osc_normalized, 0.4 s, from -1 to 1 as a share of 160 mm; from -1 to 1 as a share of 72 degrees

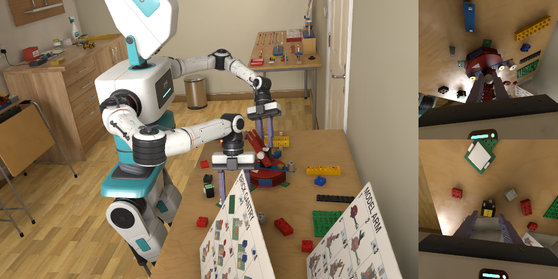R 422 -316 897, 0 -27 -96, 100 1 0, 63. L 504 58 916, 7 -61 -79, 94 -23 26, 26. Base. Camera 588 -1322 1607, -20 88 -42, 98 17 -10

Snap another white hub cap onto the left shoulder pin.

[0.000, 0.000, 0.000, 0.000, 0.000, 0.000, 0.01, -0.015, -0.030, -0.005, 0.000, 0.000, 0.000, 0.68, 0.000, 0.000, 0.000]
